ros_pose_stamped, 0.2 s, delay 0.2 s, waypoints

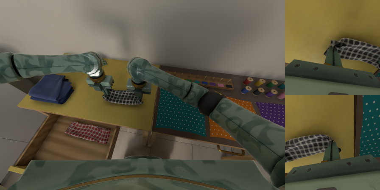R 452 14 813, 1 0 -100, -15 -99 0, 3. L 481 199 814, 0 0 -100, -15 -99 0, 3. Base. Head 0 58. Camera 157 0 1305, 53 0 -85, 0 -100 0
right_pose: {position: {x: 0.4523, y: 0.0141, z: 0.8133}, orientation: {x: -0.997, y: 0.077, z: -0.004, w: 0.002}}
right_gripper: {position: 0.0026}
left_pose: {position: {x: 0.4813, y: 0.1988, z: 0.8144}, orientation: {x: 0.997, y: -0.074, z: 0.002, w: 0.002}}
left_gripper: {position: 0.0031}
base: {forward: 0.0000, left: 0.0000, turn_left: 0.000}
head: {pan: -0.001, tilt: 1.011}

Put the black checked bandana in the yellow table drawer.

right_pose: {position: {x: 0.4489, y: 0.0166, z: 0.8135}, orientation: {x: -0.997, y: 0.077, z: -0.003, w: 0.001}}
right_gripper: {position: 0.0021}
left_pose: {position: {x: 0.4797, y: 0.2000, z: 0.8146}, orientation: {x: 0.997, y: -0.074, z: 0.001, w: 0.001}}
left_gripper: {position: 0.0003}
base: {forward: -0.0001, left: -0.0001, turn_left: -0.001}
